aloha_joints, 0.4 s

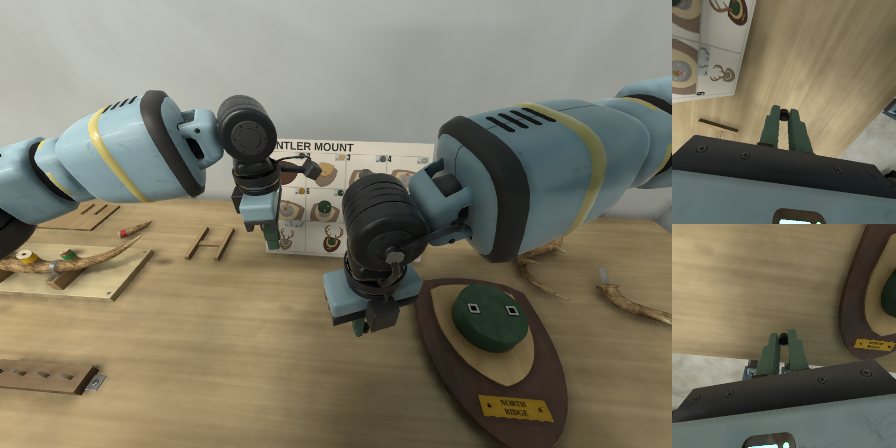R joints 137 20 -108 122 -73 71 80, 343 -44 1010, -1 -1 -100, 28 -96 0, 13. L joints 117 30 -87 97 96 -95 -16, 495 118 1041, 0 0 -100, -99 -10 0, 13. Torso joints 448. Base. Head 0 42. Camera 173 0 1368, 74 0 -67, 0 -100 0
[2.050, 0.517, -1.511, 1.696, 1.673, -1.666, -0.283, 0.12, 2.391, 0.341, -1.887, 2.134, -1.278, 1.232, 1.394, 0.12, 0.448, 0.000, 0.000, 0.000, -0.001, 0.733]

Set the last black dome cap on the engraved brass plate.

[2.050, 0.517, -1.511, 1.695, 1.673, -1.666, -0.284, 0.00, 2.391, 0.341, -1.887, 2.133, -1.278, 1.233, 1.393, 0.00, 0.448, 0.004, -0.065, -0.014, 0.000, 0.733]
